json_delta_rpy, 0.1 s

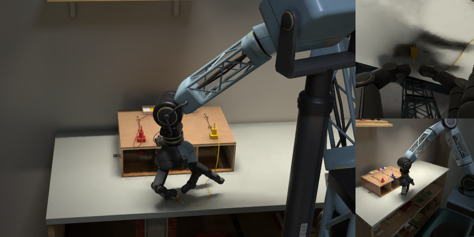R 502 301 29, -2 -12 -99, 29 -95 11, 14, tips 0 -20 157, 30 123 159, 0 18 160, -30 125 157. Base. Camera -853 616 985, 87 -20 -45, -21 -98 2

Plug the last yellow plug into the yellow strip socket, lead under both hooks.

{"arm": {"position": {"x": 2.8, "y": 0.6, "z": -8.3}, "rotation": {"roll": -0.1, "pitch": 0.0, "yaw": 1.0}}}
